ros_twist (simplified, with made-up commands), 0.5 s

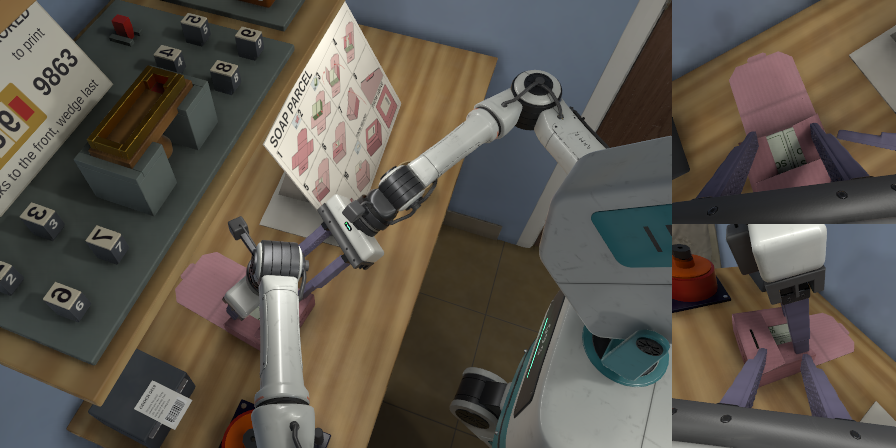R 553 2 63, 48 64 -61, 84 -54 9, 50. L 609 63 54, 37 -9 -92, -26 -96 -1, 75. Base. Camera 262 387 980, 26 -48 -84, -89 -46 -1

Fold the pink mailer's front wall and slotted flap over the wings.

right_twist: {linear: {x: -0.012, y: -0.008, z: -0.013}, angular: {x: 0.05, y: 0.02, z: 0.00}}
right_gripper: {position: 0.050}
left_twist: {linear: {x: 0.000, y: 0.000, z: 0.000}, angular: {x: 0.00, y: 0.00, z: 0.00}}
left_gripper: {position: 0.076}
cmd_vel: {linear: {x: 0.000, y: 0.000}, angular: {z: 0.000}}
